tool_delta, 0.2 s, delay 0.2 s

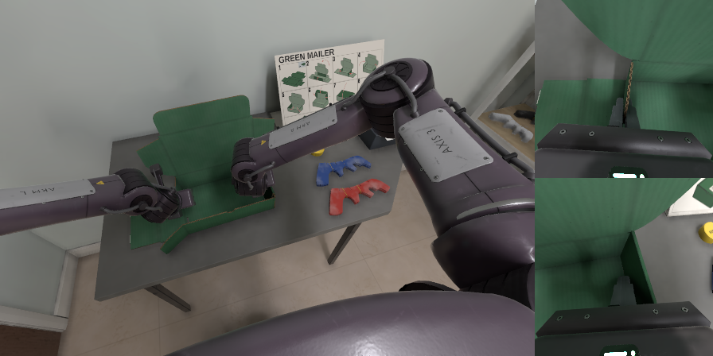R -34 618 458, 2 80 60, 97 -15 17, 0. L -268 628 389, -14 82 55, 96 -2 27, 3. Base. Head -17 53. Camera 650, 0 80 60, 100 0 0

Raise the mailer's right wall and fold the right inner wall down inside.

R486504520494500500501 L492488510505498498497 B500500500
